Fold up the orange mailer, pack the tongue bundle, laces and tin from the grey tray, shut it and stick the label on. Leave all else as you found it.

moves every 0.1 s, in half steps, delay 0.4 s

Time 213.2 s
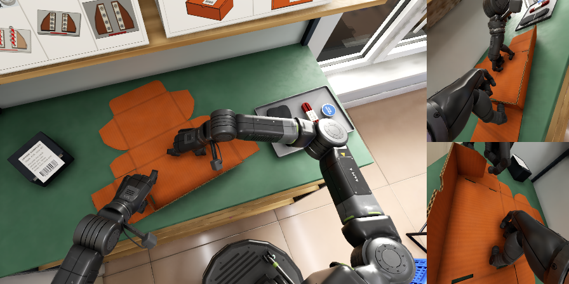C567 R484699320499600502400500499029t514516607i516578608m506543574r490540566l478539560e585666321 L461683287507598516464517408030t515484607i516422608m506456574r490460566l479461559e425632183

Ri500501501 L551516488500526500500
L536514489500520500500
L517508494
L480496516
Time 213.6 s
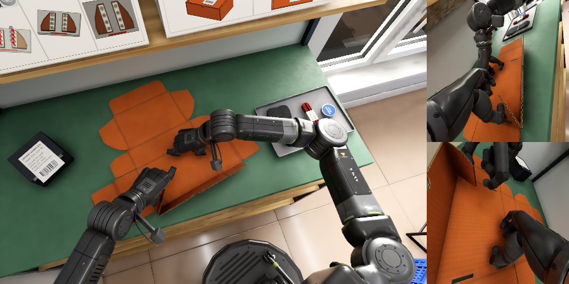C567 R484699320500600502400500499029t514516607i516578607m506543574r490540566l478539560e585665321 L471684290509599515448517416029t516484607i516422608m506456574r490460566l479461559e426635191

L440488541498502501500t500501500
L411488555498504501500t500501500
L401490557498504501500e508518535
L397498552498504501500e511518543
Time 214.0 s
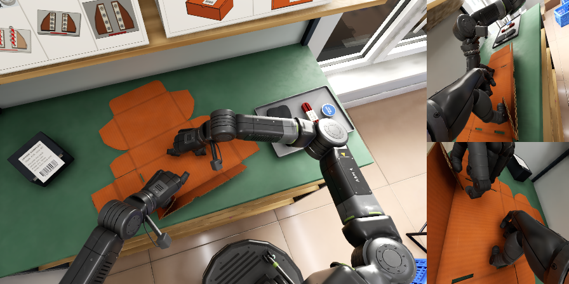C567 R484699320500600502400500499029t514516607i516578607m506543574r490540566l478539560e584665321 L478686288511599514438517423029t516483607i516422608m506456574r490460566l479461559e426636193

L398502547e514516546
L397514543498504501500e519522553
Rt501497503 L397522539499504503500e524522555
L401542531e526530561
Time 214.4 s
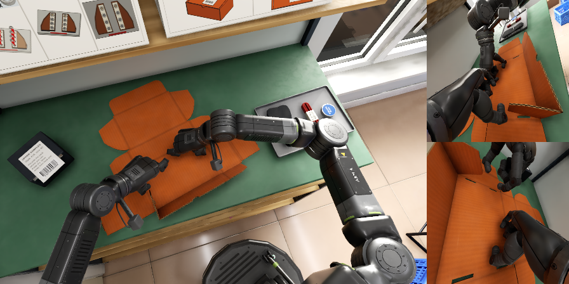C567 R484699320500600502400500499029t514516607i516578607m506543574r490540566l478539560e585665321 L460684298511599512437516424029t516484607i516422608m506456574r490460566l479461559e427640199

L409558524499502503500
L435564515
Ri500501502 L470558506
L495536504
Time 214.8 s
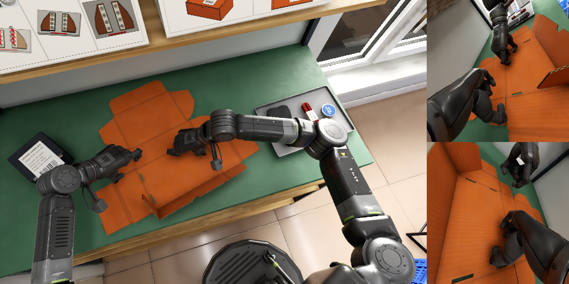C567 R484699320500600502400500499029t514516607i516578607m506543574r490540566l478539560e585665321 L440687306511599511434515426029t516484607i516422608m506456574r490460566l479461559e431645209

L506516506
L512510509
Rt501498503 L515508512
L512508510
